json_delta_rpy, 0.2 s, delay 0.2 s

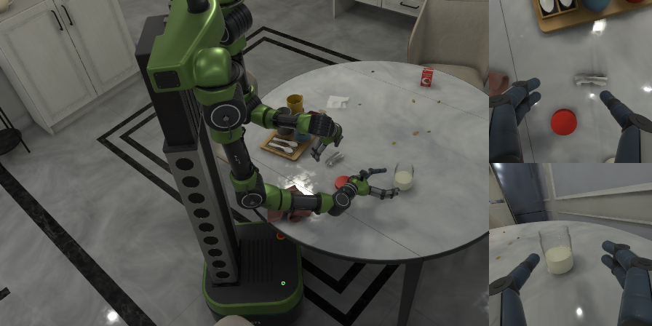R 603 -58 833, 97 19 -13, 20 -98 0, 94, tips 0 -57 146, 12 55 147, -12 55 147. L 388 106 861, -14 22 -97, 82 57 1, 90, tips 0 54 145, 12 -53 147, -12 -53 147. Base. Camera 277 -1228 2188, -12 70 -71, 99 2 -15

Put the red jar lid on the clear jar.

{"right": {"position": {"x": -0.2, "y": 1.6, "z": -0.4}}, "left": {"position": {"x": 17.8, "y": -27.9, "z": -15.8}, "rotation": {"roll": -3.8, "pitch": -2.7, "yaw": 1.4}}}
